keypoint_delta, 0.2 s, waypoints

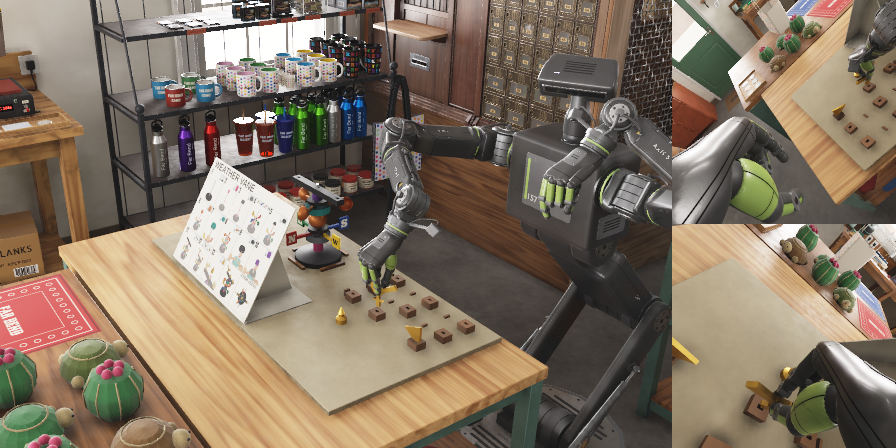R 100 917 1588, 0 100 2, -83 1 -56, 0, tips 15 35 124, 18 50 125, 7 43 66, -10 41 58, -21 41 53. L 457 653 1456, -1 100 1, 91 0 41, 21, tips 15 -22 124, 15 -72 126, 6 -43 74, -10 -40 66, -21 -39 59. Base. Camera 1008, 0 42 91, 100 0 0

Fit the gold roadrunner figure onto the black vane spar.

R499494502504500502497500497t502515495i500491496m500500498r500501499l500501499 L500500500505500502496500498t500500500i500500500m500500500r500500500l500500500 B500500500
